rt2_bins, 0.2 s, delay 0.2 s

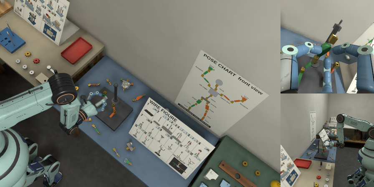R 498 -227 850, 98 -14 -10, -15 -99 -3, 26, tips 0 -21 133, 18 11 132, -18 10 132. Base. Camera 17 -648 2192, 41 18 -89, 56 -82 9

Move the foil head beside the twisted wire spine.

0 116 138 137 140 128 143 168 128 124 128 132 130 128 124 130 129 128 128 128
